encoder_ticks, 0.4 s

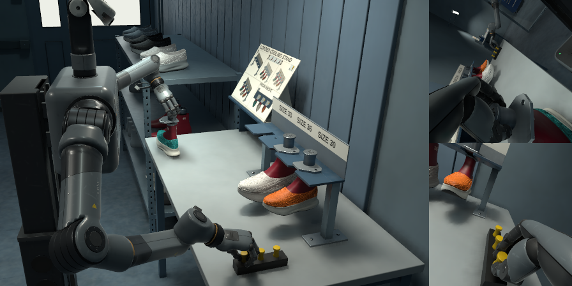R joints -8 62 -44 118 -25 -37 102, 471 -218 50, 29 23 -93, 95 -16 26, 7, tips 17 33 123, 24 56 125, 6 57 124, -13 51 121. L joints -19 62 44 76 108 -101 -114, 334 644 199, 42 -3 -91, -18 98 -11, 30, tips 16 -24 123, 26 -69 125, 6 -71 125, -14 -64 121. Torso joints 780. Base. Camera 188 -1221 834, 17 91 -38, 98 -18 2
1961,2754,1550,3387,1763,1624,3210,7,17,33,123,24,56,125,6,57,124,-13,51,121,1832,2753,2548,2908,3279,894,756,30,16,-24,123,26,-69,125,6,-71,125,-14,-64,121,780,0,0,2048

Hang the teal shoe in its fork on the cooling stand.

1969,2816,1563,3459,1815,1589,3206,0,22,70,105,22,35,115,6,46,119,-13,51,120,1826,2758,2553,2922,3279,893,769,15,22,-61,108,24,-45,117,6,-58,121,-14,-63,121,781,0,0,2048
